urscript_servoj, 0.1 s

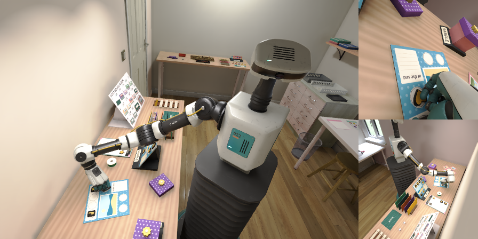R joints 29 44 50 68 -100 -123, 386 -525 6, 11 -7 -99, -10 99 -8, 19, tips 16 23 107, 17 71 106, 6 43 74, -10 41 66, -22 40 59. Torso joints 385. Base. Camera 642 85 888, -68 -45 -59, -60 80 9
servoj([0.5050, 0.7691, 0.8744, 1.1883, -1.7435, -2.1399])
rq_move(204)
set_thumb([0.016, 0.023, 0.107])
set_index([0.017, 0.071, 0.106])
set_middle([0.006, 0.043, 0.074])
set_ring([-0.010, 0.041, 0.066])
set_little([-0.022, 0.040, 0.059])
set_torso([0.385])
set_base([0.000, 0.000, 0.0000])

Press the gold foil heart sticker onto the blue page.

servoj([0.4845, 0.7817, 0.9162, 1.2061, -1.7480, -2.1132])
rq_move(202)
set_thumb([0.016, 0.022, 0.106])
set_index([0.016, 0.072, 0.109])
set_ring([-0.010, 0.040, 0.065])
set_little([-0.021, 0.039, 0.060])
